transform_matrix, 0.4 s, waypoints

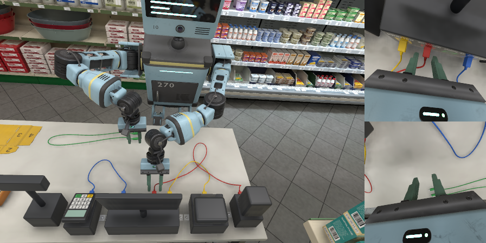R 472 -178 996, 3 1 -100, 11 -99 -1, 34. L 659 -76 922, 48 1 -88, 4 -100 1, 34. Base. Camera 1048 -44 1665, -73 9 -68, 3 100 9
right matrix: 0.994 0.110 0.028 0.472 0.110 -0.994 0.014 -0.178 0.029 -0.011 -1.000 0.996; gripper: 0.034
left matrix: 0.875 0.035 0.482 0.659 0.034 -0.999 0.013 -0.076 0.482 0.005 -0.876 0.922; gripper: 0.034
base: 0.000 0.000 0.000

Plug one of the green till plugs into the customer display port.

right matrix: 0.834 0.540 0.116 0.436 0.532 -0.842 0.090 -0.188 0.146 -0.014 -0.989 0.973
left matrix: 0.906 0.034 0.421 0.595 0.031 -0.999 0.013 -0.034 0.421 0.001 -0.907 0.962
